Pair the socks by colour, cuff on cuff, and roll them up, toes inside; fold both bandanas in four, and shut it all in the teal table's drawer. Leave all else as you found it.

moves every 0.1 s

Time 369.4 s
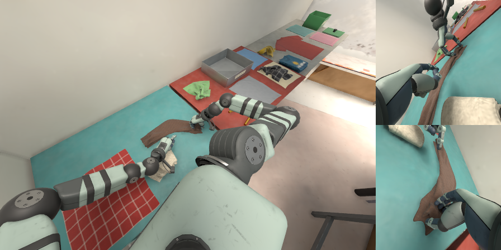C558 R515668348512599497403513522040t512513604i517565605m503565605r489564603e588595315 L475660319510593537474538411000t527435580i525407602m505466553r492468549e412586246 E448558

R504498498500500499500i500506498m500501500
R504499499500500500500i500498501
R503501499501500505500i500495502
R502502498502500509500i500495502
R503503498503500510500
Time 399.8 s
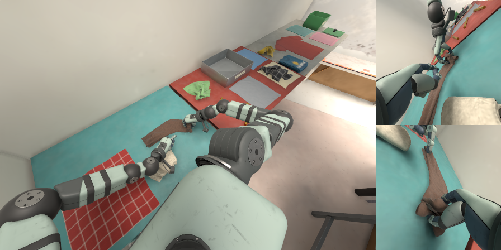C558 R501670352491600502403491523020t513524604i517555605m503557605r490555602e586601315 L475660319510593536474538411000t527435580i525407602m505466553r492468549e412586246 E448558

R497499499m500501501
R498499499500500502500r500502500
R498499499501500502500
R498500499m500500499
hold
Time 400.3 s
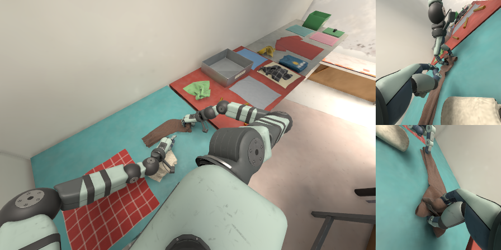C558 R499670352488599504403488523025t513520605i518558605m503558605r490558602e586602314 L475660319510593536474538411000t527435580i525407602m505466553r492468549e412586246 E448558

hold
Rt500501500
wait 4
R500500499500499503500t500502499r500499500
R500499499500499506500t500505500i500497500m500497501r500496500
R500500499501500507500t500505500i500496500m500496500r500495500
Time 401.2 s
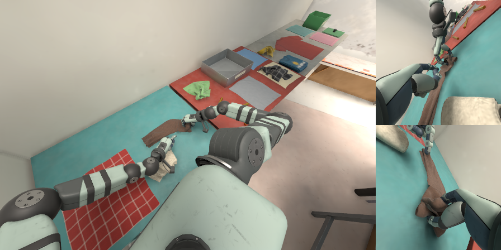C558 R499670352484599503404484522023t513522604i518558605m503557605r490557602e586602313 L475660319510593536474538411000t527435580i525407602m505466553r492468549e413586246 E448558

R499500500502500507500i500496500m500496500r500495500
R498500499502500508500t500504500i500496500m500495500r500495500e501511488
R498501499502500508500t500504500i500496500m500495500r500495500
R499501499502500506500t500504500i500495500m500495500r500495500
Rt500504500i500495500m500495500r500495500
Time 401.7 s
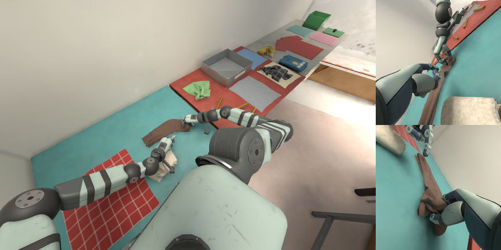C558 R498670352471596506407470521011t513527605i518551605m503550605r489549602e587607308 L475660319510593537474538411000t527435580i525407602m505466553r492468549e412586246 E448558

R500501499500500500500t500504500i500495500m500495500r500495500
Rt500505500i500494500m500494500r500494500
Rt500506500i500494500m500493500r500494500
Rt500502499i500493499m500493499r500494500
Ri500491498m500491498r500495499
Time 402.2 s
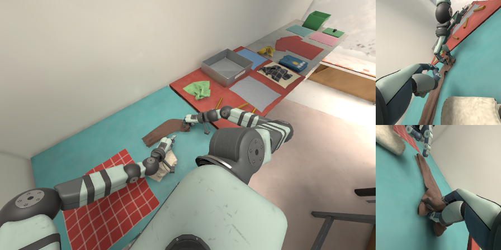C558 R498670353471595506407470521007t513528606i518548607m503546607r489542603e587607308 L475660319510593537474538411000t527435580i525407602m505466553r492468549e412586246 E448558

Rt500507498i499494498m500495497
Rt500512497i499493497m501495497
Rt501518496i498492497m501495497
Rt501520494i499490496m501494497
hold
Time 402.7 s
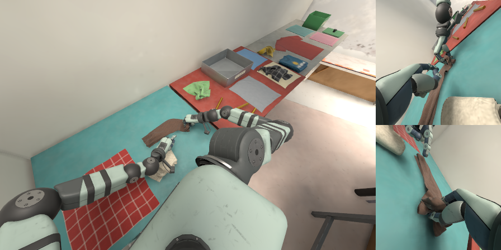C558 R498670353471595506407470521005t513528606i518547606m503545607r489540602e587607308 L475660319510593537474538411000t527435580i525407602m505466553r492468549e412586246 E448558

hold
R500497499499500494500
R499493499497500487500
R497490499496500485500
R497489499497501485500
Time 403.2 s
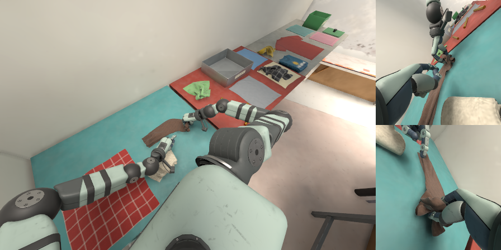C558 R498667352489599502403488522005t513528606i519546606m503546607r489540602e585601315 L475660319510593536474538411000t527435580i525407602m505466553r492468549e413586246 E448558

R496491499497501485500e486481530
R495493499496500485500e481478534
R494494500496499485500
R497494501497500485500
R501494504498501487500
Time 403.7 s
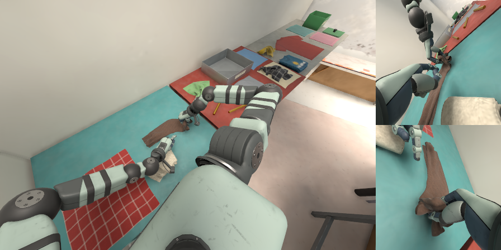C558 R497664352517598496404517522005t513528606i519546606m503545607r489540602e574586333 L475660319510593536474538411000t527435580i525407602m505466553r492468549e413586246 E448558

R497496500498500489500e456432535
R495496497498500490500e456450525
R492498493496499488500
R493496499496499487500
R494496500496500486500
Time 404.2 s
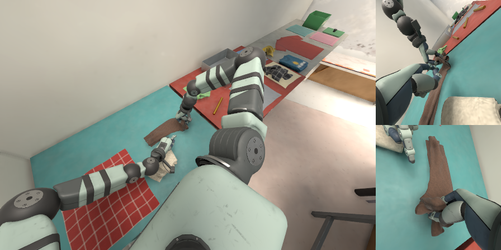C558 R496662353539592491411540520005t513528606i518545606m503545606r489539602e551561346 L475659319510593536474538411000t527435580i525407602m505466553r492468549e413586246 E448558

R495496499497500486500
R497497498498500490500
hold
hold
hold
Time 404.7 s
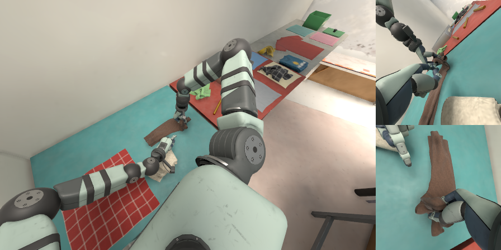C558 R495661353549586488416550520004t513528606i518545606m503545606r489539602e538556348 L476659319510593536474538411000t527435580i525407602m505466553r492468549e413586246 E448558

hold
hold
hold
hold
R498499500499500495500 L501499502
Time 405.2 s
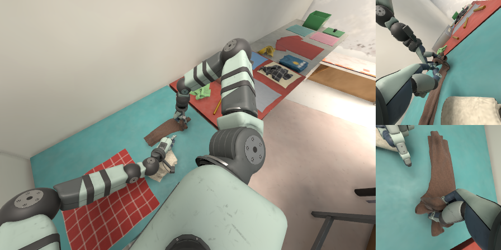C558 R495661353550586488416551519004t513528606i518545606m503545606r489539602e538556348 L475659319510593536474538411000t527435580i525407602m505466553r492468549e413586246 E448558

R494500500498500489500 L502499506
R492501500497500487500 L501500508
R492502499497500486500 L500500508
R493501499497500486500 L502500507
R493501499497500487500 L503499507
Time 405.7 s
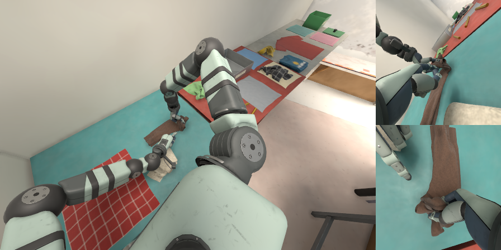C558 R492662353570570484432571516004t513528606i518545606m503545606r489539602e517555347 L477659323511593536474538411000t527435580i525407602m505466553r492468549e415586248 E448558

R494503500498500489500 L502499508
R495504500498500490500 L501499509
R496505499498500490500 L501499509
R496505499498500491500 L500499508
R496505500498500491500 L500499508
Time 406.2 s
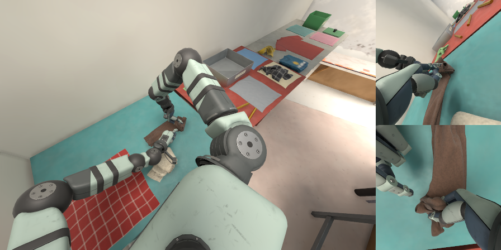C558 R490664354581555481447584513004t513528606i518545606m503545606r489539602e501560344 L477659329510593536474538411000t527435580i525407602m505466553r492468549e418586250 E448558

R496505499498500491500 L501499507
L500500504
R499500499
R501499499500500500500
hold
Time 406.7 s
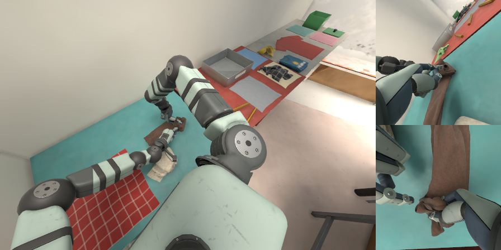C558 R489665354585549480452587511004t513528606i518545606m503545606r489539602e494564341 L477659331510593536474538411000t527435580i525407602m505466553r492468549e419586251 E448558

hold
L500499499
hold
L502499500
L504498502
L505498502
L505499502
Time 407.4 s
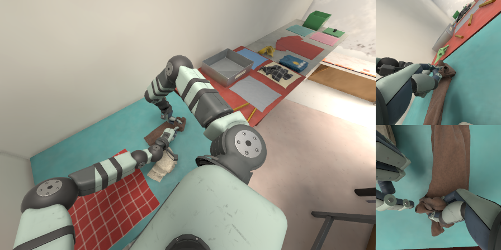C558 R489665354585549480452587511004t513528606i518545606m503545606r489539602e494564341 L478659332511593536474538411000t527435580i525407602m505466553r492468549e420586252 E448558

L505499502
L505499502
L504499502
L505499502
L505498502
